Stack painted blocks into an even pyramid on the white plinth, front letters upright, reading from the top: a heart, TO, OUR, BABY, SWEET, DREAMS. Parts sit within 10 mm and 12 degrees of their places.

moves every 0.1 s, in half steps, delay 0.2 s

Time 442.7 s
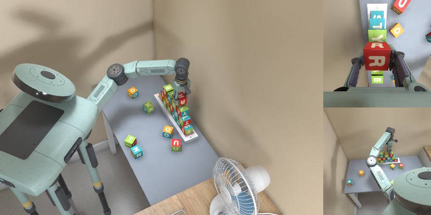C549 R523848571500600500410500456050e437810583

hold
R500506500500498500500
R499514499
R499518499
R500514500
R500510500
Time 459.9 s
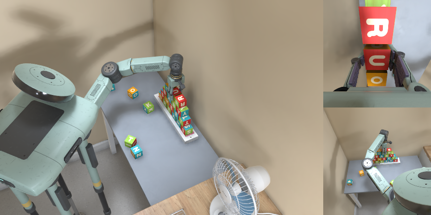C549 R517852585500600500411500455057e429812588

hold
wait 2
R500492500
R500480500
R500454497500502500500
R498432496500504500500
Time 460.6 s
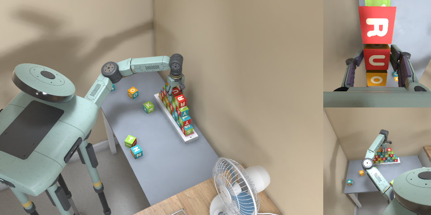C549 R517851585500600500411500455068e429811588

R490424491499512499500
R478432483496524499500
R457456467493546499500
R441480452490566499500
R427496440487580499500e445512528
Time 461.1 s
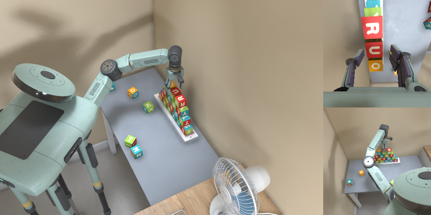C549 R513835582501600498406500467068e427804586

R421500435486586501500e445504523
R416502432486592504500e447490514
R414502431485594508500e459494509
R417512434485592511500e468494506
R417526434486592512500e476506508
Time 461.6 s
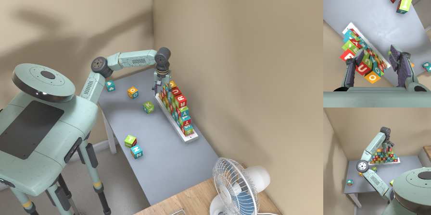C549 R493833566495599489409500541068e413804592

R417552434491590513500e479506508
R419574435492590515500e484512509
R420590436494588516500e489508506
R420598439494586516500e505522507
R423598442498582514500e517526505
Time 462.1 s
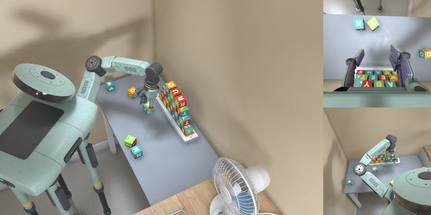C549 R471845549476597493469499595068e408806593

R428602443499580513500e528518498
R442600454501566511500e530516500
R457594467500546508500
R475582480500528506500
R490560491499512501500
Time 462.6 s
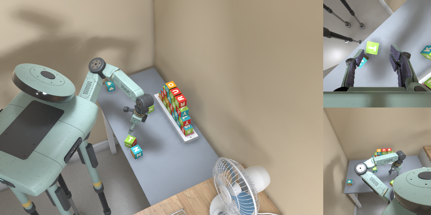C549 R453872535466593513536500593068e414812594

R497534497
R500514500
hold
hold
hold
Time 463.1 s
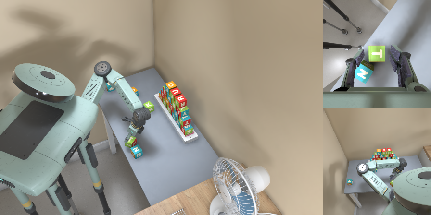C549 R451883533466593516544501590068e417817595

R500510500501500499500
R500522500
R500536497
R501544499501502501500
R500546500
R500540500
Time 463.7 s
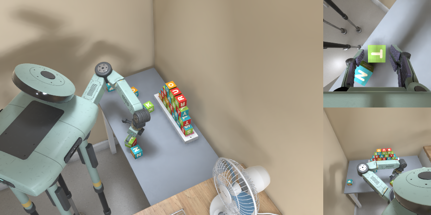C549 R451888533467593516544500590068e419820595

R500528500
R500516500499500499474
R500506500
R500502500
hold
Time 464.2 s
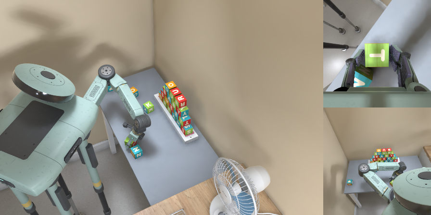C549 R451896533467593517544500590064e420824595

hold
hold
hold
hold
hold
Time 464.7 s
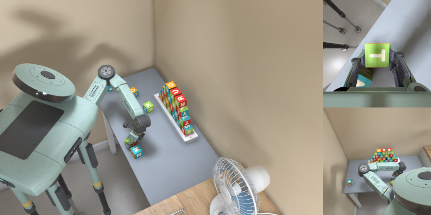C549 R451896533467593517544500590050e420824595

R500494500
R501482501500498500500
R505458507500492500500
R514434515500482500500
R528416528500464500500
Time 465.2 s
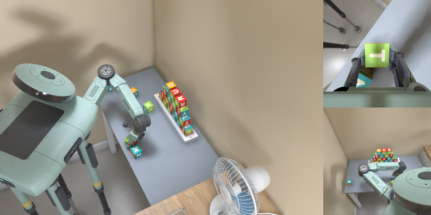C549 R451894533467593516543500590050e418821595

R543408542501448501500e467450498
R557406554501434501500e470450495
R564408560500424500500e473452492
R566410564500422500500e477456490
R567408566500420500500e485456487
